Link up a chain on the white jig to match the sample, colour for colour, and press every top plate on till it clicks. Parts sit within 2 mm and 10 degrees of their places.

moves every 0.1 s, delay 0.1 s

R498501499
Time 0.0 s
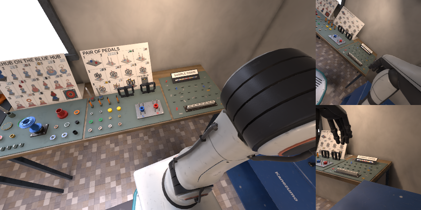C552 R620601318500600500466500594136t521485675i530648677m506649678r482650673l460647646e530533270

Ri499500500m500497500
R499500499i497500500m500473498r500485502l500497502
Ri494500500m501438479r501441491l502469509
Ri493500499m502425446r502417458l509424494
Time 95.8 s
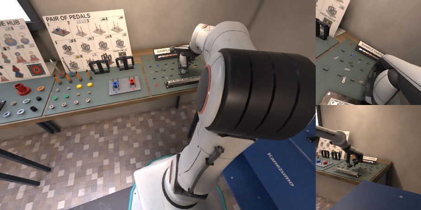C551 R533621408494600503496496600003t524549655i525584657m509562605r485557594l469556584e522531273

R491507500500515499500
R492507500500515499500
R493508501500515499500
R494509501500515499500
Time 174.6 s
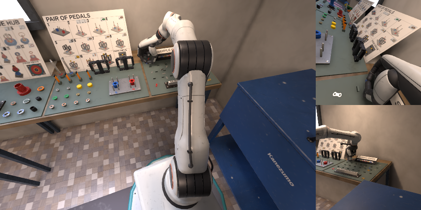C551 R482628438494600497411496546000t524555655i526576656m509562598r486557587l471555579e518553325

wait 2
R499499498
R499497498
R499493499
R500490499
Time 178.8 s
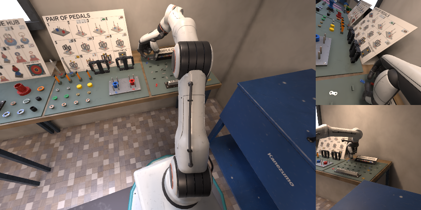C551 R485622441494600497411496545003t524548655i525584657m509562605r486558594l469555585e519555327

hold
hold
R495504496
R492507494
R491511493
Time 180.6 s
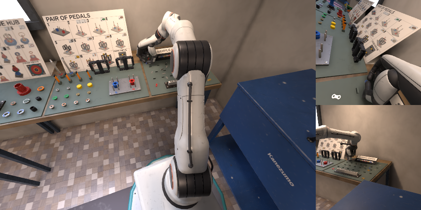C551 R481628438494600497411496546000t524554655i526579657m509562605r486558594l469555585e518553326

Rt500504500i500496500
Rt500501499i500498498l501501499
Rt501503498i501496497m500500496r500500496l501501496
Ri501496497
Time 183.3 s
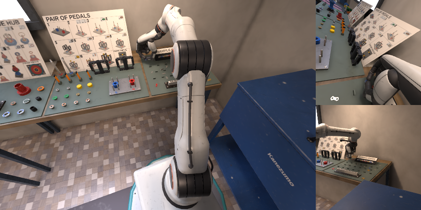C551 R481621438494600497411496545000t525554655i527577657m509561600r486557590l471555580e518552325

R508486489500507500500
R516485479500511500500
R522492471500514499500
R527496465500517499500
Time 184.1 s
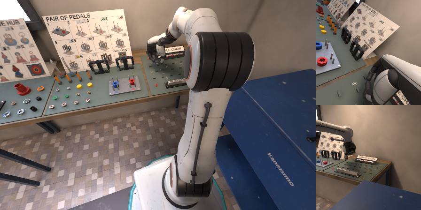C551 R499616417492600500436495577000t525554655i527577657m509561600r486557590l471555580e522534289

R529500463499517498500
R529500462499518499500
R530500463499518499500
R527500466499516498500
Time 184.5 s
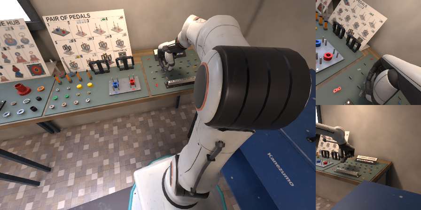C551 R512616401492600502459495591000t525554655i527577657m509561600r486557590l471555580e521531267

R523501470499514498500
R518501477499511498500
R513500484499507498500
R505500491498503499500
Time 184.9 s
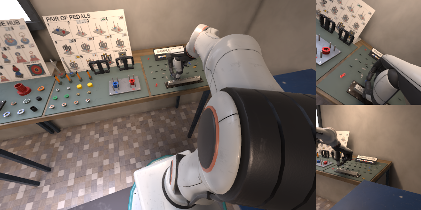C551 R522616390493600503478495597000t525554655i527577657m509561600r486557590l471555580e519532254

hold
R499501500
hold
R498501499500500499500
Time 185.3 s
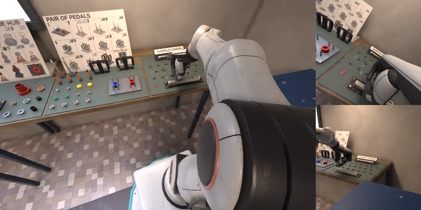C551 R523616388494600502479497598000t525554655i527577657m509561600r486557590l471555580e519532254

R496504497
R494507494
R494509494
R496508496
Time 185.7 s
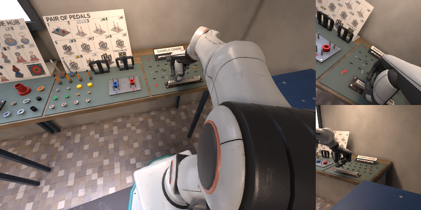C551 R522618387494600502479497598000t525554655i527577657m509561600r486557590l471555580e519532252

R497507498
R498505499
R498504499
hold
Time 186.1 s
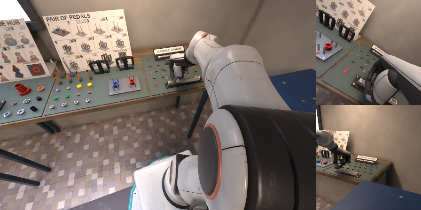C551 R522620386494600502479497598000t525554655i527577657m509561600r486557590l471555580e519532253

hold
hold
hold
hold
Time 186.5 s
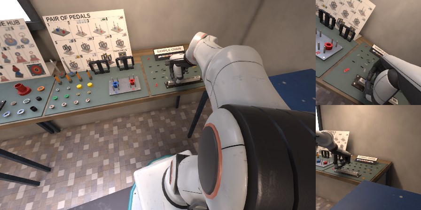C551 R522620386494600502479497598000t525554655i527577657m509561600r486557590l471555580e519532253

R498500500
hold
R498500500
hold
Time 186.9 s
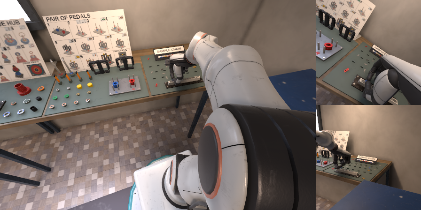C551 R522620386494600502479497598000t525554655i527577657m509561600r486557590l471555580e519532253

hold
hold
hold
R498502500
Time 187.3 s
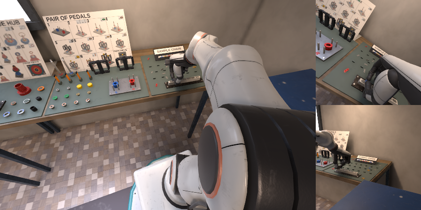C551 R522620386494600502479497598000t525554655i527577657m509561600r486557590l471555580e519532253

hold
hold
hold
hold
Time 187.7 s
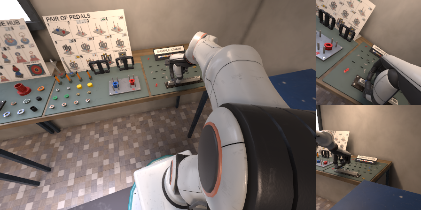C551 R522620387494600502479497598000t525554655i527577657m509561600r486557590l471555580e519532253

R498502499
R499503499
R499504500
R498504500
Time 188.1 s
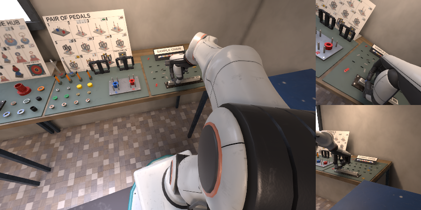C551 R522621386494600502479496598000t525554655i527577657m509561600r486557590l471555580e519532253

R498504500l500499499
R498504500
hold
Rl500499499
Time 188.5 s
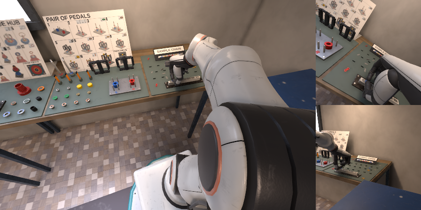C551 R522622386494600503479496598000t525554655i527576656m509561600r486557590l470554579e519532253

Rt500503499
Rl500500499
Ri500498499
Rt500501500i500499500
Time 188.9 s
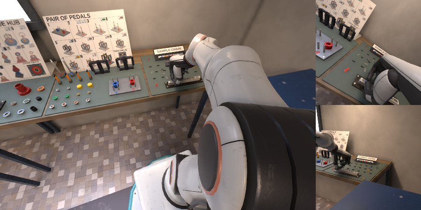C551 R522622387494600502479496598000t525553655i527576656m509561600r486557589l470554578e519532253

Rt500500499i500501500l500500501
Rt500499500i500502500
R498502499t500498500i500503500
Rt500497500i500503500
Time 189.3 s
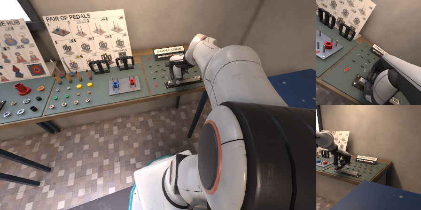C551 R522622386494600502479497598000t525552655i527578656m509561600r486558590l470554579e519532253

Rt500495500i499504500
hold
Ri500502500
Rt500501500i500502500m500500502r500500502l501500502
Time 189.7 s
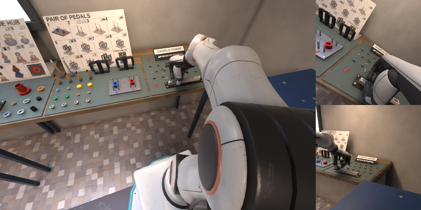C551 R522622386494600502479497598002t525548655i527582656m509561601r486558590l470554580e519532253

Rm500500503r500500503
Ri499501500m500500503l500501504
R499500500m500501503r500500502
R500494500l500501502
R501488501l501501501
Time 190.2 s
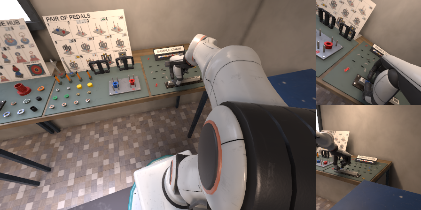C551 R522621387494600502479497598002t525549655i526583656m509561605r486557593l469555584e519532253

R504485503
R507487505
R505493503
hold
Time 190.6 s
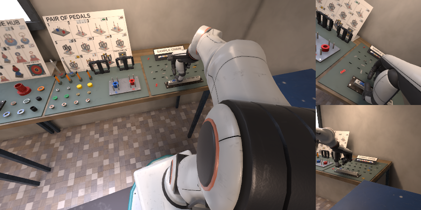C551 R525616388494600502479496598002t525549655i526583656m509562605r486558593l470556584e519532254

hold
R494501505500507500500t499498499i499503500
R490501510500514500500t500493499i499507500
R489501511500518499500i499507500
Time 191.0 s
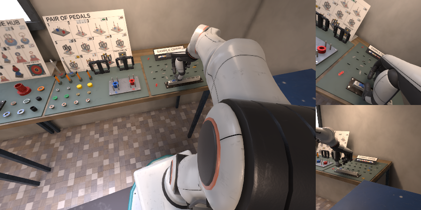C551 R523616390494600503489497599006t524547654i525587656m509562605r486558593l470556584e520532254

R490501511500518499500t500496500
R489500511500518499500
R489500511500519500500
R489501510501519500500
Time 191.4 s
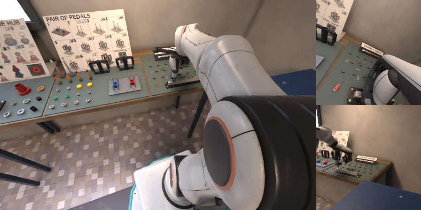C551 R519616395495600503517497598013t524542654i525591656m509562605r486558593l470556584e522532257

R489502511501519499500
R489500511500519499500
R489500511500519499500
R489501511500519499500
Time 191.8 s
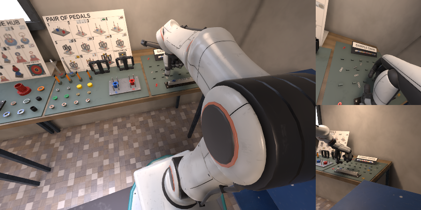C551 R516615401496600505545497589013t524542654i525591657m509562605r486558593l470556584e522531264

R489502511500519499500
R489502511500518499500
R489502511500519500500
R490502511500519500500
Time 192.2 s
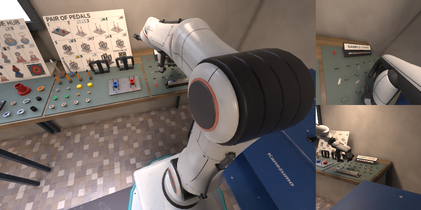C551 R512615406498600507569496573013t524542654i525591657m509562605r486558593l470556584e519531275

R490502511499519500500
R490503511499518500500
R490505511499518499500
R491507510500519499500
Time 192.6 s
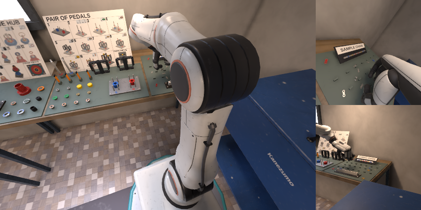C551 R508616411501600507586496550013t524542654i525591657m509562605r486558593l470556584e513534289

R491509509500519500500
R493511508499517500500
R494513507499515500500
R495509504500509500500
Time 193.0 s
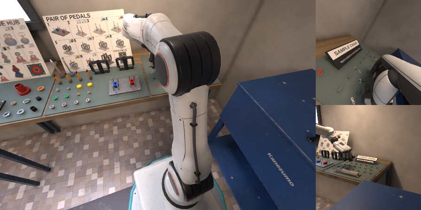C551 R506621415502600506597496526013t524542654i525591657m509562605r486558593l470556584e507539301

R497504500500503500500
hold
R500501499500500500500
Rt500499500
R500502503t500498500i500502500
